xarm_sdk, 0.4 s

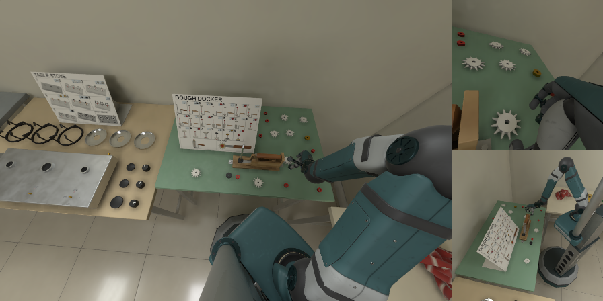R 453 237 47, -3 30 -95, 100 10 0, 36, tips 16 12 112, 16 83 113, 6 43 74. Base. Head 50 62. Camera -18 222 763, 30 36 -88, 76 -65 0
arm.set_servo_cartesian([453.5, 237.4, 47.2, -179.7, -17.5, 95.5])
arm.set_gripper_position(321)
arm.move_thumb(15.7, 11.7, 112.3)
arm.move_index(15.5, 82.6, 113.3)
arm.move_middle(6.0, 43.4, 74.0)
base.move(0.0, 0.0, 0.0)
head.move(49.6, 62.1)

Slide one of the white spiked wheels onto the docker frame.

arm.set_servo_cartesian([455.1, 234.1, 30.8, -179.7, -17.5, 95.0])
arm.set_gripper_position(317)
arm.move_thumb(15.6, 11.8, 112.3)
arm.move_middle(6.0, 43.3, 73.6)
